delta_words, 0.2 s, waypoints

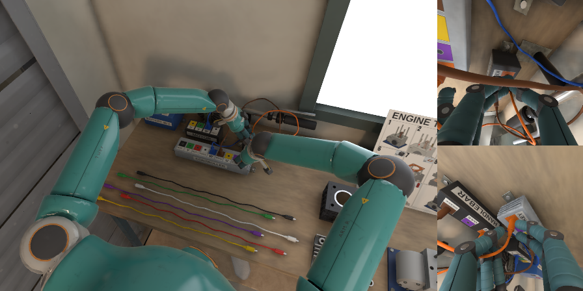R 81 807 580, -12 87 47, -78 21 -59, 17, tips 0 -18 145, 12 16 146, -12 17 147. L 96 803 684, 48 86 19, 0 -22 98, 0, tips 0 6 144, 12 -2 144, -12 -9 147. Base. Camera 1685, -2 79 61, 100 2 0

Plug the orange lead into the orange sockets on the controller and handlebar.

R up 1 open 1t500500500i500500500m500500500 L down 1 tipleft 1 open 18t500514502i500487502m500491500 B500500500
